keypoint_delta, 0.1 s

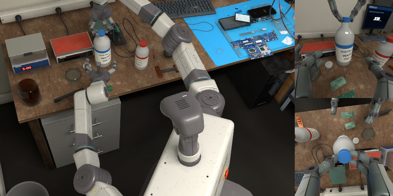R -115 1163 1153, 0 100 -1, -95 0 -32, 23, tips 0 -20 145, 12 21 146, -12 19 146. L -111 1248 1034, -3 30 95, 100 0 4, 105, tips 0 62 145, 12 -61 146, -12 -61 147. Camera 1401, 7 82 56, 100 -8 0

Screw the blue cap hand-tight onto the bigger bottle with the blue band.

R500517505485500498514500508t500530486i500475489m500476489 L500500500505500500496500500t500500500i500500500m500500500
